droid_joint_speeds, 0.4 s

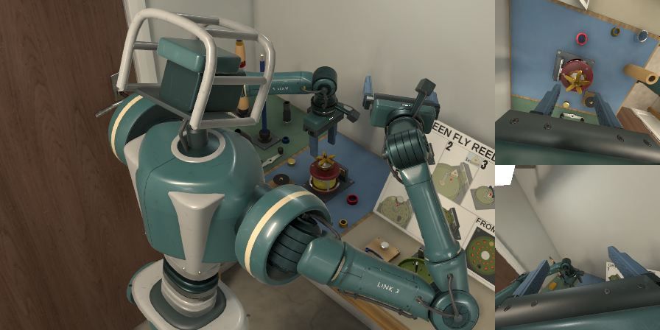R joints 51 48 -3 137 -106 67 31, 410 -155 555, 72 69 -7, 68 -72 -14, 110. L joints 70 30 -72 80 -109 94 -39, 534 161 151, 1 0 -100, -100 -7 -1, 62. Torso joints 462. Base. Camera -523 -843 1336, 47 60 -65, 76 -65 -4

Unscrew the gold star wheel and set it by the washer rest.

[-0.01, 0.00, 0.01, 0.00, 0.00, 0.00, -0.01, 0.00, 0.02, -0.05, -0.01, -0.07, 0.03, 0.02, -0.12, 0.44, 0.000, 0.000, 0.000, 0.000]
